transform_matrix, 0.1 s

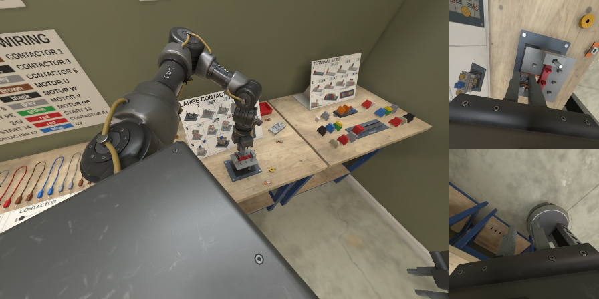R 460 -270 152, 0 0 -100, -81 -59 0, 30. L 435 353 93, 0 -1 -100, -32 -95 0, 17. Base. Head 51 51. Camera 97 59 652, 39 48 -78, 78 -63 0
right matrix: 0.591 -0.806 -0.002 0.460 -0.806 -0.591 0.003 -0.270 -0.003 -0.001 -1.000 0.152; gripper: 0.030
left matrix: 0.949 -0.317 0.001 0.435 -0.317 -0.949 -0.005 0.353 0.003 0.005 -1.000 0.093; gripper: 0.017
base: 0.000 0.000 0.000
head: 0.890 0.897

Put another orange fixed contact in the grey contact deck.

right matrix: 0.591 -0.806 -0.002 0.460 -0.806 -0.591 0.003 -0.270 -0.004 0.000 -1.000 0.152
left matrix: 0.948 -0.317 -0.001 0.434 -0.317 -0.948 -0.005 0.353 0.001 0.005 -1.000 0.102; gripper: 0.027
